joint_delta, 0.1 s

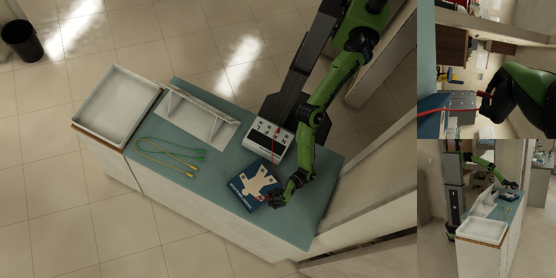R joints -52 71 62 -79 84, -8 -828 957, -81 -51 -28, 37 -83 41, 1, tips 19 34 106, 18 57 108, 6 44 65, -10 42 57. Torso joints 752. Base. Camera -117 -1302 2526, -15 36 -92, 90 44 3

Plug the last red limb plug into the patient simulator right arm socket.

R484500508506496499t500504498i500496498m500500500r500500500
